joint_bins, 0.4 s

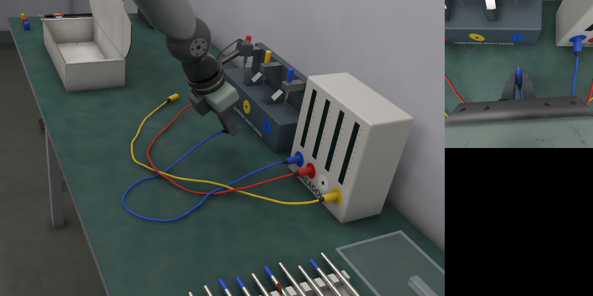R joints -13 39 -4 102 6 9 -2, 668 104 59, 50 6 -86, 12 -99 0, 12. Torso joints 485. Camera 217 -674 565, 42 74 -53, 90 -43 12

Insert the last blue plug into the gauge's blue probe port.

104 139 103 117 136 129 152 0 128
